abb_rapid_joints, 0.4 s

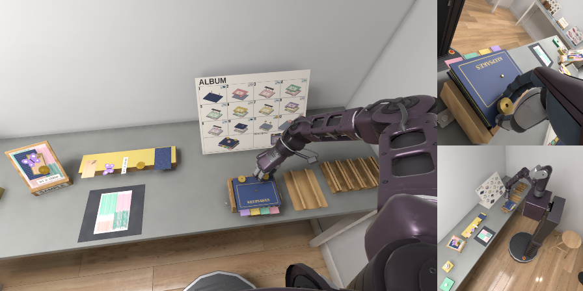R joints 75 50 -127 72 -30 47 61, 416 -258 931, 0 0 -100, -19 98 0, 28, tips 13 19 104, 20 60 105, 6 59 106, -8 33 55, -18 33 50. Torso joints 865. Base. Camera 121 -22 1576, 57 -14 -81, -24 -97 0
MoveAbsJ [75.4,50.3,-127.4,71.6,-29.5,47.3,60.9], vmax, fine, tool0;
g_MoveTo 27.9;
Set_thumb [12.6,19.0,104.5];
Set_index [20.2,59.5,105.4];
Set_middle [5.6,59.5,105.8];
Set_ring [-7.8,33.3,55.2];
Set_little [-17.8,32.5,49.8];
Set_torso [864.7];
Set_base [0.0,0.0,0.0];

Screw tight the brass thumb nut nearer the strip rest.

MoveAbsJ [74.8,39.7,-127.4,59.6,-39.6,68.4,40.3], vmax, fine, tool0;
g_MoveTo 17.9;
Set_thumb [12.7,23.1,104.5];
Set_index [20.2,54.5,105.4];
Set_middle [5.5,54.8,105.3];
Set_little [-17.7,32.6,49.9];
